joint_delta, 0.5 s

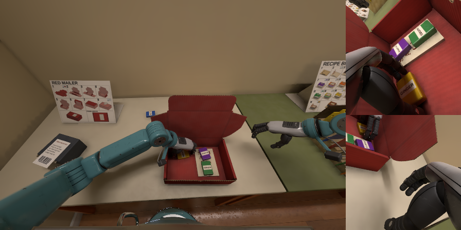R joints -10 70 11 110 96 -59 -43, 398 -381 118, 4 5 -100, 64 77 7, 59, tips 15 10 124, 21 84 125, 4 84 125. L joints 42 16 -63 101 45 -65 -12, 386 -50 18, 4 0 -100, -23 97 -1, 68, tips 15 -4 124, 21 -87 126, 4 -87 125. Torso joints 332. Base. Head 0 48. Camera 139 0 566, 67 0 -74, 0 -100 0

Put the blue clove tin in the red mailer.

R500500500500500500500501t500500500i500500500m500500500 L526500515542515451529501t501499500i500498500m500498500 B500500500 E499500
